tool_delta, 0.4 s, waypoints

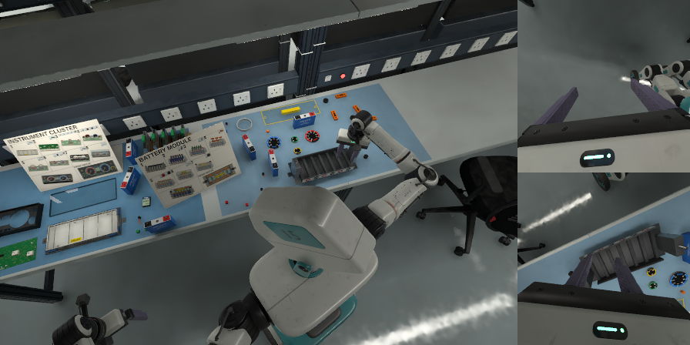R 370 1083 676, 0 100 -1, -96 0 29, 54. L -457 983 -21, 0 100 0, 82 0 57, 128. Base. Camera 2004, -3 87 48, 100 3 0

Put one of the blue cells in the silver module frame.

R500499500500500500500 L501500500500500500500 B500500625
